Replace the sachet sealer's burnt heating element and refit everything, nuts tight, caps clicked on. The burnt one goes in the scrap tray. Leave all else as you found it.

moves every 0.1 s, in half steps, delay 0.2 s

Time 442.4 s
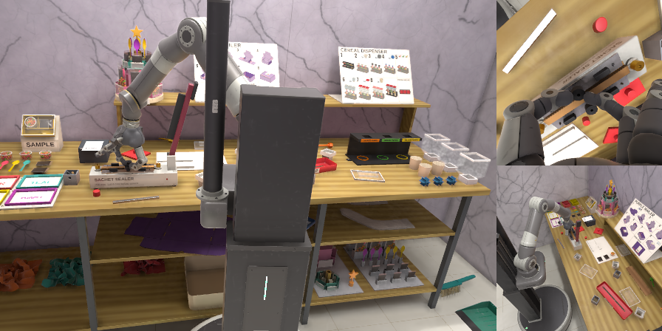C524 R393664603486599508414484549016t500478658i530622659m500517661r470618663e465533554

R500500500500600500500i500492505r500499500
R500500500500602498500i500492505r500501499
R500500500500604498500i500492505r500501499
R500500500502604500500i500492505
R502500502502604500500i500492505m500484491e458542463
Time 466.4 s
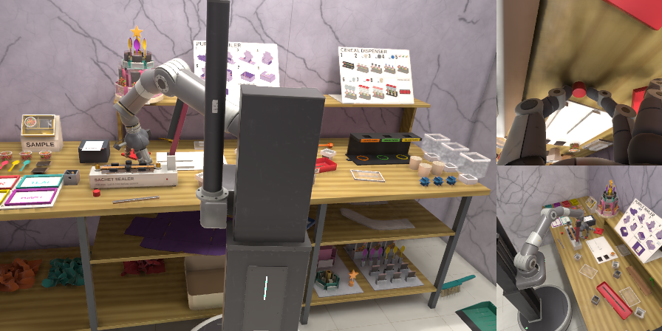C524 R399681644517596520438495578024t500476676i530622660m500523678r470625657e446567566

Rt500527487i500496503m500459478r500493506
Rt500530485i500493505m500456475r500492506
Rt500530485i500494504m500455474r500492506
Ri500497502r500492506
Rt500529486i500499500r500492505
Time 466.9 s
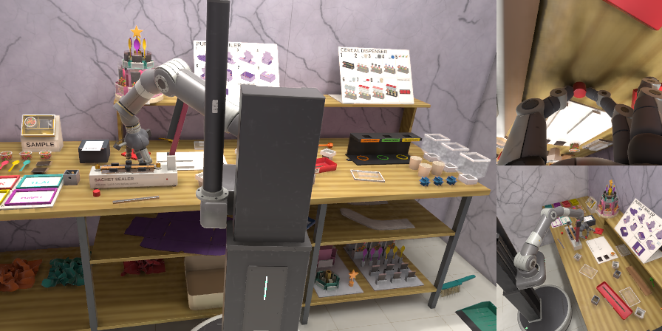C524 R399681644517596520438495578019t500479675i530611668m500521677r470617663e446567566

Rr500492505
R500494500r500492505
R500480500i500504497r500492505
R507462491500502500500r500492504
R519444476500510500500r500493503
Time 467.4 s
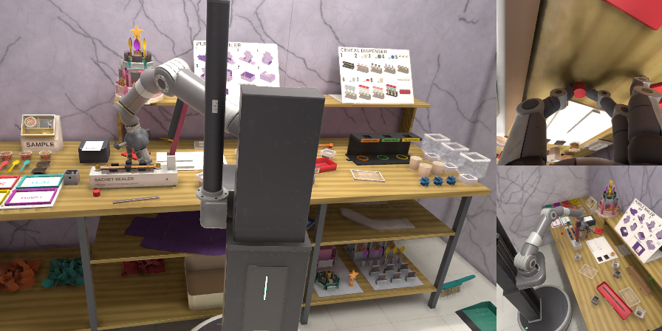C524 R399680644517596520438495578019t500479675i530603674m500521677r470604671e446567566

R533434453500520500500
R546434431500528500500r500496502
R555434419500534500500
R559434416498536500500
R559446424498534498500
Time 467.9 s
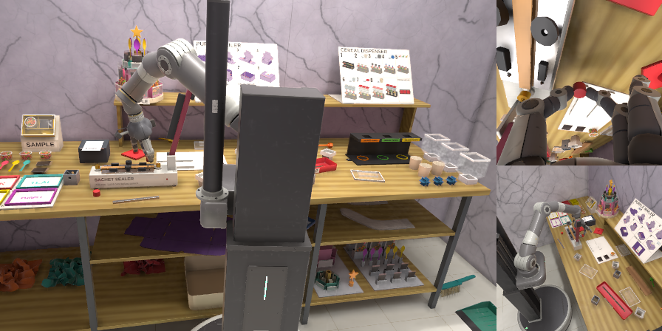C524 R409662630520597517455494589019t500479675i530602674m500521677r470595676e452546554

R550464433498530496500
R533490451498522496500
R515514477
R504522496
hold
